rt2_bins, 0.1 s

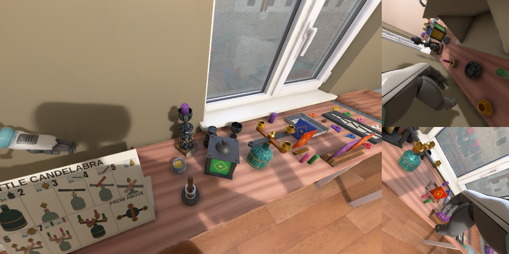R 378 -592 242, 6 -31 -95, 98 20 0, 31, tips 15 24 125, 22 70 126, 4 70 125. L 506 509 136, 36 8 -93, -24 97 -1, 35, tips 15 -22 125, 21 -72 126, 4 -72 126. Base. Head 0 42. Camera 195 0 547, 74 0 -67, 0 -100 0

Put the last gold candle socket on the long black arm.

0 128 128 128 128 128 128 171 128 128 128 128 128 128 128 128 128 127 135 113 130 126 132 162 128 128 128 128 128 128 128 128 128 128 128 128 128 128
